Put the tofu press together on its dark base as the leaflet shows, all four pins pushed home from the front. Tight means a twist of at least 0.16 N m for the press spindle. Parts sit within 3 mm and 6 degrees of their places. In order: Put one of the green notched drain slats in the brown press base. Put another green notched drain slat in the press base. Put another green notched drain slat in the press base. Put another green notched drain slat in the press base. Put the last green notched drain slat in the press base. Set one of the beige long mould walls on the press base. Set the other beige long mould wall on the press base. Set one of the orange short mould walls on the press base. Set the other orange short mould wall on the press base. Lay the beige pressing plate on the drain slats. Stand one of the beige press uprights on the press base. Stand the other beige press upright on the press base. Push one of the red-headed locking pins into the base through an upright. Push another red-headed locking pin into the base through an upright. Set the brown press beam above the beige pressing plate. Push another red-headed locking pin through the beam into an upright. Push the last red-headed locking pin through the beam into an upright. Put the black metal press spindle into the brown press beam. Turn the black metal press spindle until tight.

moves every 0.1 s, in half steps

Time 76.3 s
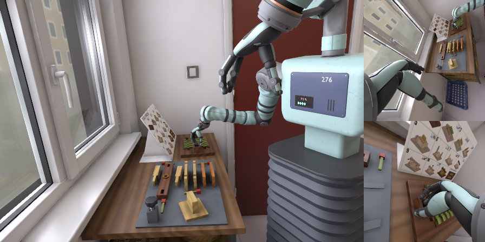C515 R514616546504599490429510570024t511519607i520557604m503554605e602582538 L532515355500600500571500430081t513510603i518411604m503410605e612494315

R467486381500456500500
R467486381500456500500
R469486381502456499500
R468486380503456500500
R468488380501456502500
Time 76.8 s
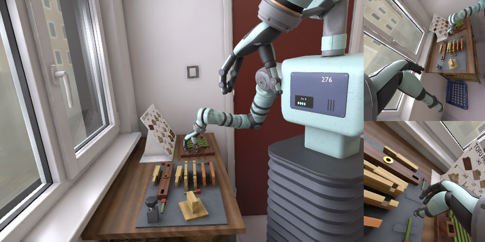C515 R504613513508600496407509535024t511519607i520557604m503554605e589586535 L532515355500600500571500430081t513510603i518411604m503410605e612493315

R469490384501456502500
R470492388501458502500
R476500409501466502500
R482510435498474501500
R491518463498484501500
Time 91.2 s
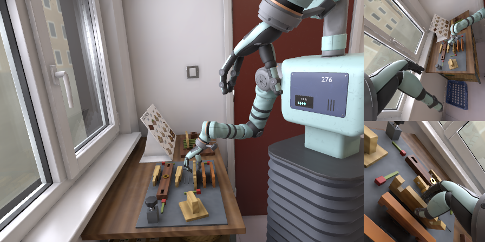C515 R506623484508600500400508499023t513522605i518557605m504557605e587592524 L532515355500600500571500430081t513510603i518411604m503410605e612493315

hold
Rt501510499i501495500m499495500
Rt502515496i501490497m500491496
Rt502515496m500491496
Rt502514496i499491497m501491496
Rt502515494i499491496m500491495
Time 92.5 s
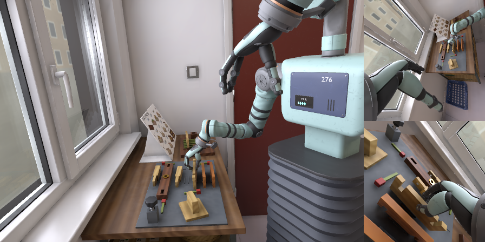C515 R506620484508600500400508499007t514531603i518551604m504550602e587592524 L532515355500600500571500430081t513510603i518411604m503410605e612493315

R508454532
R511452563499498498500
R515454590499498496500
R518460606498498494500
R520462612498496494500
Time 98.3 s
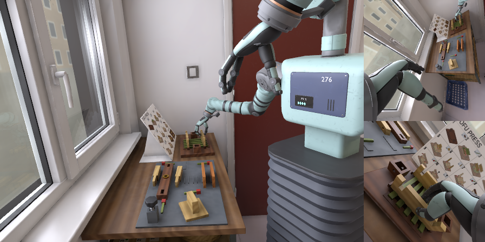C515 R525618589509600498401509486021t512524603i517557602m504556600e600571550 L532515355500600500571500430081t513510603i518411604m503410605e612494315

Rt500501501i500502501m499501502
Rt500503501i500498501m499498501
Rt500502501i500497501m500498502
Ri500499501
Rm500500502
Ri500502501m500501501
hold
R502494499t501496500i500499501
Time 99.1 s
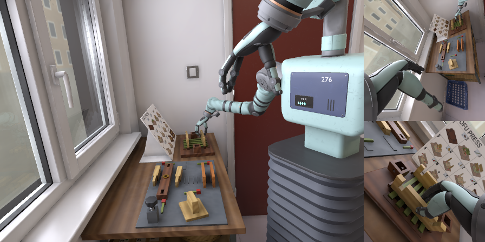C515 R525618589509600498401509486020t512526604i517559605m504557605e600571550 L532515355500600500571500430081t513510603i518411604m503410605e612494315

R502478499
R502460493
R501448476498500501500
R497444451496502501500
R495462420492504499500e529504492
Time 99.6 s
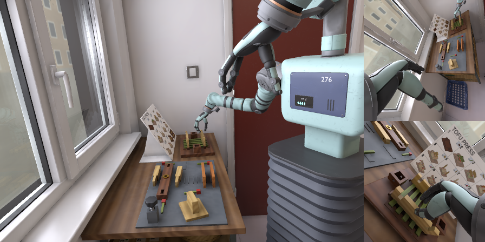C515 R525608583509600497401508486023t512522604i517557605m504557605e604568551 L532515355500600500571500430081t513510603i518411604m503410605e612494315

R495486394490504500500e528520480
R492502384490504500500e526526474
R492510381487504500500e519528472
R492512381487504500500e513530472
R491512382487504500500e506532469
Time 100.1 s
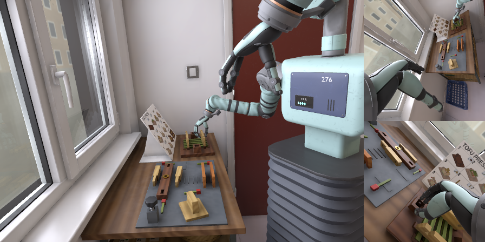C515 R522608552509599488401508490023t512522604i517557605m504557605e611575544 L532515355500600500571500430081t513510603i518411604m503410605e612494315

R491512382487504500500e501532466
R492512384487504500500e499534463
R492512384488504502500e496536460
R492512384488504502500e492538455
R492512384487504500500e487538449
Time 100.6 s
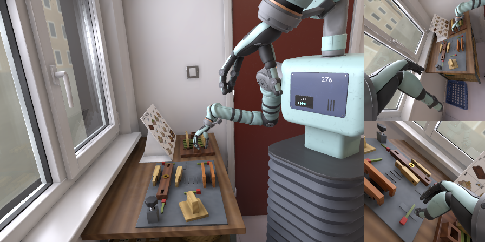C515 R519612519508597477400506493023t512522604i517557605m504557605e610584534 L532515355500600500571500430081t513510603i518411604m503410605e612494315

R492512384487504500500e485540446
R493510388490504500500e484538441
R493510395490504500500e487534439
R495508417491502502500e490524446
R497506441494500502500
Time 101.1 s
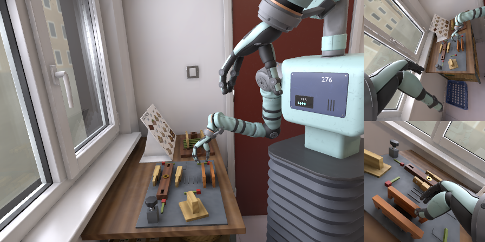C515 R516616489507594468400506496023t512522604i517557605m504557605e606594518 L532515355500600500571500430081t513510603i518411604m503410605e612493315

R499508463496502501500
R501510479e498502497
R501504492
hold
hold
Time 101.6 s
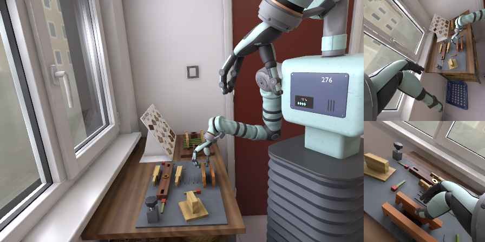C515 R516618484506594466400505497023t512522604i517557605m504557605e606595515 L532515355500600500571500430081t513510603i518411604m503410605e612494315

hold
hold
hold
R501500502
hold
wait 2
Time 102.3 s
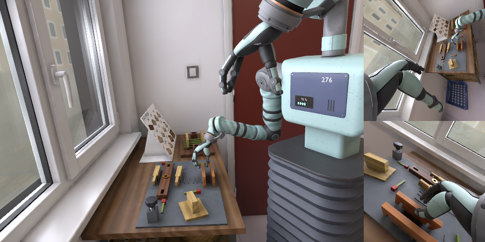C515 R516618484506594466400505497023t512522604i517557605m504557605e606595515 L532515355500600500571500430081t513510603i518411604m503410605e612494315

R502512503500498500500
R502526503
R501526502
R501518502e502494512
R504510502
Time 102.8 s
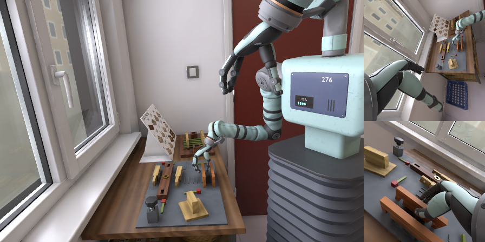C515 R516624484506594466400505496023t512522604i517557605m504557605e607595516 L532515355500600500571500430081t513510603i518411604m503410605e612494315

hold
hold
R500496500
Rt501507500i500495500m500495501
Rt502512498i501490497m500491496
Rt502514497i501490497m500491496
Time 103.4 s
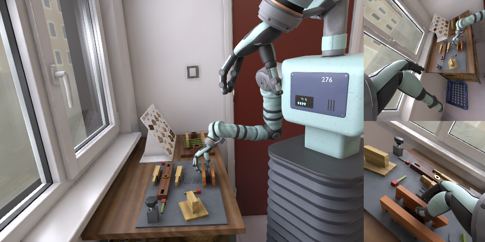C515 R516625484506594466400505496013t513527604i518552605m504553605e607594517 L532515355500600500571500430081t513510603i518411604m503410605e612494315

Rt502514496i500491497m500491496
Rt502516494i499491496m500491495
hold
Rt501516494
hold
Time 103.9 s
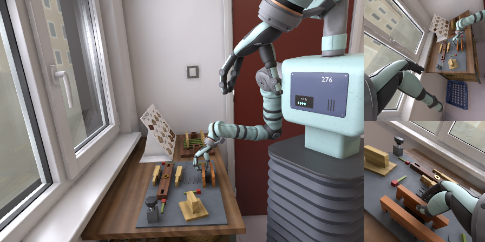C515 R516625484506594466400505496007t514530604i518549603m503548602e607594517 L532515355500600500571500430081t513510603i518411604m503410605e612493315

Ri500492497
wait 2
R501480502
R501460504
R501448527500502500500
R501444556500506500500
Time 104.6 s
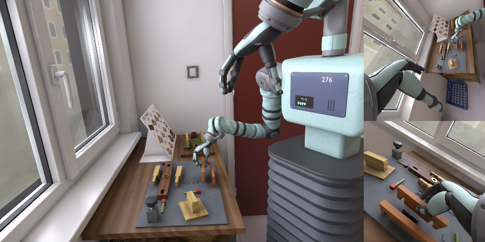C515 R516618487506594466400505497007t514529604i519549603m503548601e606593520 L532515355500600500571500430081t513510603i518411604m503410605e612493315

R499442580500512500500
R500444597499518498500e504472550
R500446602499524498500e509472544
R501448604500532500500e513472538
R501454607501538502500e515476529
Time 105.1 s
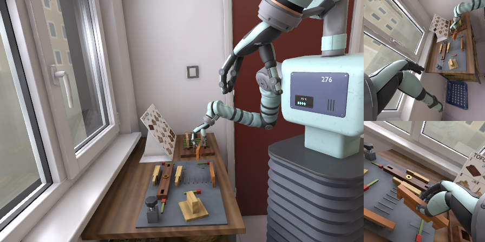C515 R515603513500594465402506517007t514529604i519549603m503548601e608585533 L532515355500600500571500430081t513510603i518411604m503410605e612493315

R501462607501544502500e515482522
R502472608500550500500e512488511
R502484606500554500500e507496502
R502494598501556502500e502504496
R503502590501556502500e495510491
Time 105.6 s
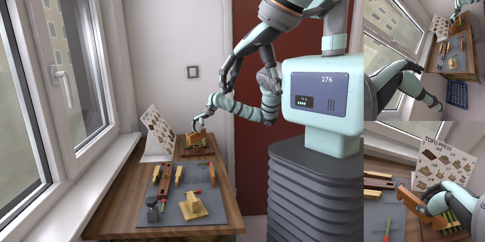C515 R515597542483593468420506560007t514529604i519549603m503547601e610582537 L532515355500600500571500430081t513510603i518411604m503410605e612494315

R502506583501556502500e487514487
R501508578503556500500e480516485
R502510573502556499500e474518483
R502512567500554500500
R502512560503550500500
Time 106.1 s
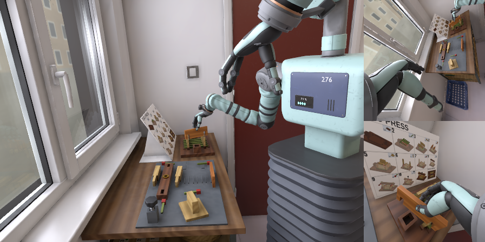C515 R514599564469593481461506592007t514529604i519549603m503547601e604586533 L532515355500600500571500430081t513510603i518411604m503410605e612494315

R501510550503546500500
R502510534502532499500
R501510520502518499500
R502506509
hold
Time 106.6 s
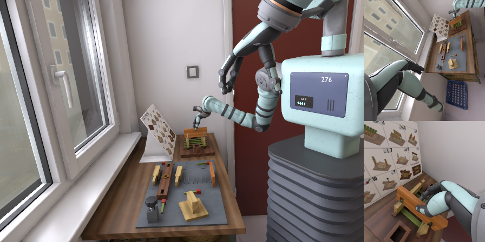C515 R514602573466593490485505599007t514529604i519549603m503547601e599588531 L531515355500600500571500430081t513510603i518411604m503410605e612494315

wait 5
R502496499
hold
hold
hold
R500496503500500503500
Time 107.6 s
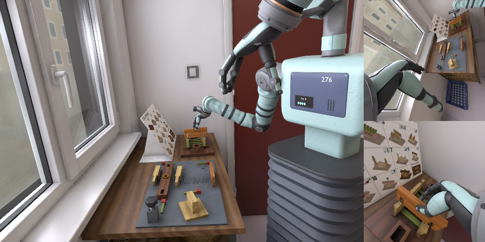C515 R514602573466593490485505599007t514529604i519549603m503547601e598588531 L532515355500600500571500430081t513510603i518411604m503410605e612494315

R498496504499498506500
R501500502
R503506500
R503508500501500502500
R503506500
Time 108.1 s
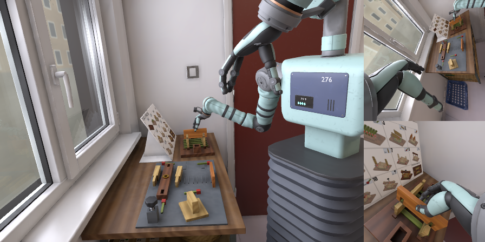C515 R514604573463592490484504599007t514529604i519549603m503547601e600588531 L532515355500600500571500430081t513510603i518411604m503410605e612494315

R503506500
R502508499
R502508499
R503508500
R503508500
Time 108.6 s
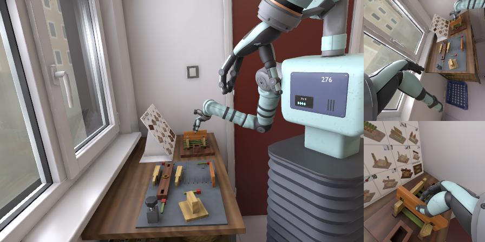C515 R514607573463592490484504599007t514529604i519549603m503547601e600589530 L532515355500600500571500430081t513510603i518411604m503410605e612494315

R502508499
R502506499
R503506500
hold
hold
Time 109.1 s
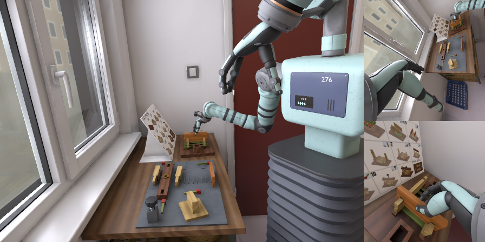C515 R514609574463592490484504599007t514529604i519549603m503547601e601589529 L532515355500600500571500430081t513510603i518411604m503410605e612494315

hold
R502496499
R502494499500498500500
R502496499
R503500500
hold
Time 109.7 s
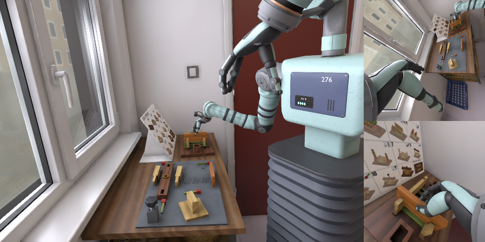C515 R514610573463592490483504599007t514529604i519549603m503547601e601589529 L532515355500600500571500430081t513510603i518411604m503410605e612494315

hold
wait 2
R502500499
R502502499
R503502500
R503504500
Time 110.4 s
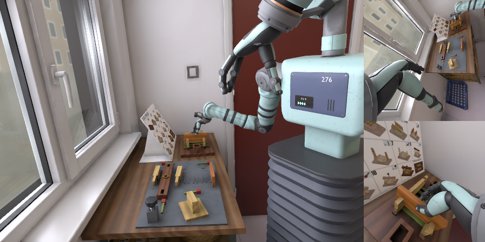C515 R514611573463592490483504599007t514529604i519549603m503547601e601589529 L532515355500600500571500430081t513510603i518411604m503410605e612494315

R503506498
R502508499
R500510500
R500512500
R500498503
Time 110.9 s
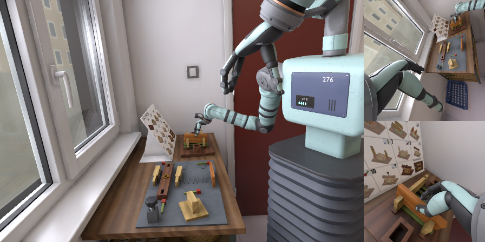C515 R514612573463592490483504599007t515529604i519549603m503547600e602589529 L532515355500600500571500430081t513510603i518411604m503410605e612494315

R498496501
hold
hold
hold
hold
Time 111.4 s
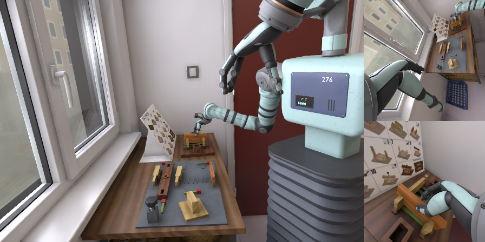C515 R514612573463592490483504599007t514529604i519549603m503547601e602589529 L532515355500600500571500430081t513510603i518411604m503410605e612494315

R499494498
R499490498
hold
hold
R503494500
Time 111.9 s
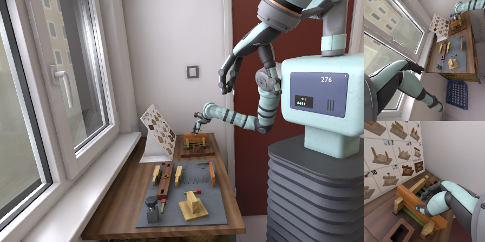C515 R513611573463592490483504599007t514529604i519549603m503547601e601589529 L531515355500600500571500430081t513510603i518411604m503410605e612494315

hold
hold
hold
R502496499500498497500
R499496498501496492500
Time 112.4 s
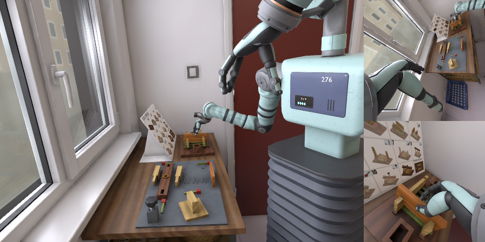C515 R513611573465593490482504598007t514529604i519549603m503547601e601589529 L532515355500600500571500430081t513510603i518411604m503410605e612494315

R497494500503498490500
R500494500
hold
hold
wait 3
R504496499
